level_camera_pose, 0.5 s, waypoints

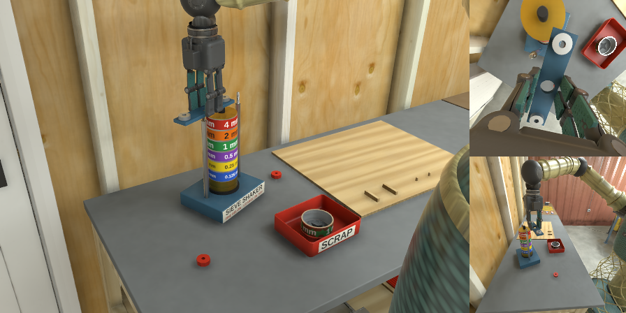R -68 387 965, 0 100 0, 79 0 -61, 36. Camera 718, 0 48 88, 100 0 0
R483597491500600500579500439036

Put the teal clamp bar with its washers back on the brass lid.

R497596513501600501579500438026
